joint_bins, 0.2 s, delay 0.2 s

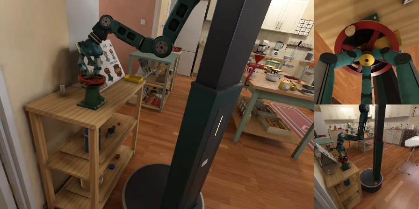R joints -39 12 97 21 -74 149, 384 296 165, 0 0 -100, -32 -95 0, 21, tips 0 -19 151, 17 10 152, -16 9 152. Torso joints 829. Base. Camera -400 632 438, 62 -65 -43, -67 -73 15

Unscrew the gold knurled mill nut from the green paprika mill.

133 143 105 150 87 60 33 128 128 128 128 128 128 128 128 128 128 128 128 128
